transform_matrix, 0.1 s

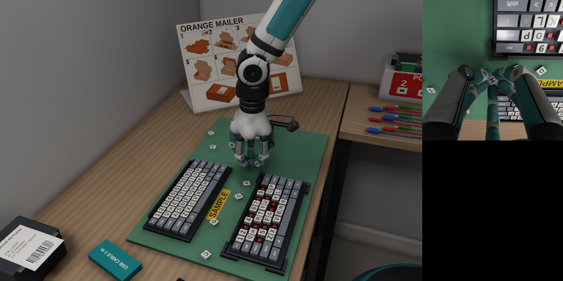R 574 210 59, 0 -1 -100, 73 69 0, 17, tips 0 -17 147, 16 -5 146, 10 14 146, -9 13 147, -15 -5 146. Camera 269 909 625, 43 -71 -55, -87 -49 -4
matrix: -0.687 0.727 0.001 0.574 0.727 0.687 -0.008 0.210 -0.006 -0.004 -1.000 0.059; gripper: 0.017; thumb: 0.000 -0.017 0.147; index: 0.016 -0.005 0.146; middle: 0.010 0.014 0.146; ring: -0.009 0.013 0.147; little: -0.015 -0.005 0.146

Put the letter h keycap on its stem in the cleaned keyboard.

matrix: -0.878 0.479 -0.008 0.539 0.479 0.878 -0.001 0.247 0.006 -0.005 -1.000 0.059; gripper: 0.015; thumb: 0.000 -0.016 0.146; index: 0.015 -0.005 0.146; middle: 0.010 0.013 0.146; ring: -0.008 0.012 0.146; little: -0.014 -0.004 0.146
